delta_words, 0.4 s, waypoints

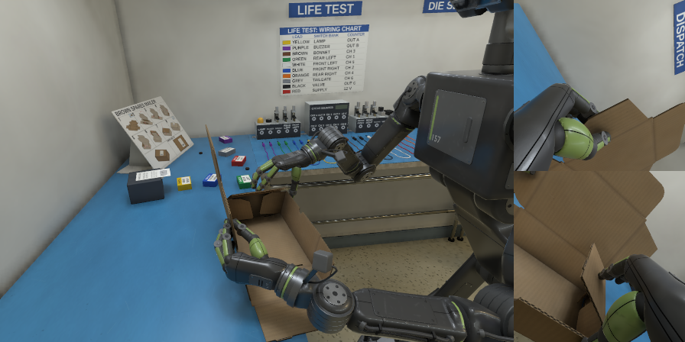R 35 373 759, -44 89 -13, -86 -45 -25, 96, tips 15 -10 123, 20 97 127, 4 106 125, -12 107 122, -28 104 102. L -61 314 493, -34 -33 88, 94 -4 35, 0, tips 16 -41 124, 21 -53 126, 4 -52 125, -13 -50 122, -27 -50 109. Base. Camera 1365, -2 38 93, 100 4 0

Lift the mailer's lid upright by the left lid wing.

R left 14 down 11 near 5 tipaway 3 ccw 2 tipright 8 close 1t501502500i503505499m500500500r500500500l501500499 L right 14 down 1 away 5 tipnear 1 cw 1 tipleft 5t503466481i497522490m501508496r501506498l500501500 B501500500
